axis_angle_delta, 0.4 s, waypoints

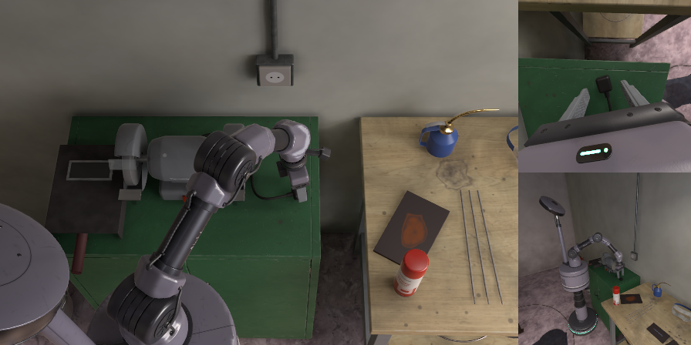R 382 -415 80, 0 -9 -100, -100 -2 0, 70. Camera -443 -192 1763, 47 -7 -88, -22 -98 -4

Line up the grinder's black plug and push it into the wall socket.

position: 0.0 -0.2 -2.2; rotation: 0.48 0.03 0.88 1.5; gripper: 6.1
